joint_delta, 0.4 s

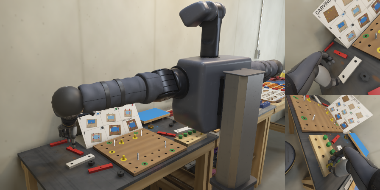R joints 41 91 -87 126 55 -16 5, 328 -312 35, 0 0 -100, 73 69 0, 4, tips 15 37 124, 24 57 126, 6 56 125, -10 40 59, -21 40 53. L joints 58 89 -83 108 66 -32 24, 468 441 100, 0 0 -100, -99 13 0, 51, tips 15 -14 124, 24 -80 125, 6 -80 125, -10 -40 66, -22 -39 59. Torso joints 789. Base. Camera -596 761 628, 80 -55 -26, -56 -83 0

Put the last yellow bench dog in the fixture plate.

R525488531558458423581496t501507498i499496499m500496499r499501499l500501499 L500499500498501500499501t500500500i500500500m500500500r500500500l500500500 B500500500
